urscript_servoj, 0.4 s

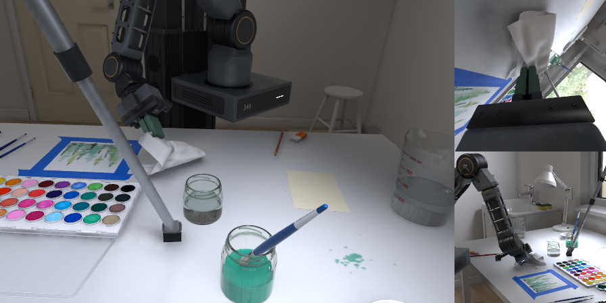R joints 93 38 122 80 53 -103, 187 -388 61, 78 -12 -61, 57 52 63, 2. Torso joints 435. Camera 759 -800 358, -59 68 -43, 74 67 5
servoj([1.6257, 0.6685, 2.1373, 1.4034, 0.9264, -1.7931])
rq_move(250)
set_torso([0.435])

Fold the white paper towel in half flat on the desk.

servoj([1.5863, 0.6363, 2.1389, 1.3668, 0.8813, -1.6585])
rq_move(246)
